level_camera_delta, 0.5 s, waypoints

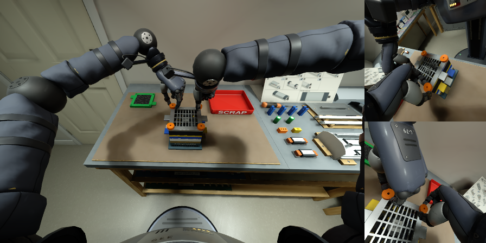R 65 314 370, 0 100 0, 19 0 98, 9, tips 16 30 124, 15 65 125, 6 43 69, -10 40 62, -21 40 56. L -37 314 374, -1 100 0, -85 -1 53, 10, tips 14 -29 124, 15 -64 125, 7 -43 67, -9 -40 60, -21 -40 54. Base. Head 0 48. Camera 467, 0 74 67, 100 0 0

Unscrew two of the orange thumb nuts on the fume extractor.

R501499499500390500491t500513496i502486496m500500495r500501495l500501497 L500500500500389499490t504485496i502512496m500499496r499498496l500499498 B500500500 E500500
